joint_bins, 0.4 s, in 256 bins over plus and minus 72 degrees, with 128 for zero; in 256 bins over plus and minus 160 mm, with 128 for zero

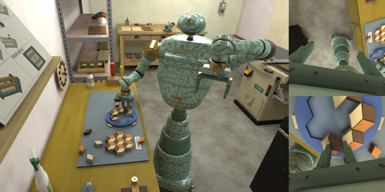R joints -26 27 15 132 81 -133 56, 214 -368 89, 0 0 -100, 1 -100 0, 29. L joints 129 32 -109 80 161 -120 86, 481 200 502, 0 0 -100, 0 -100 0, 110. Torso joints 481. Base. Camera 1299 205 935, -80 -31 -52, -39 92 4

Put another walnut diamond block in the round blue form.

128 126 128 126 124 131 124 49 128 128 128 128 128 128 128 255 128 128 128 128
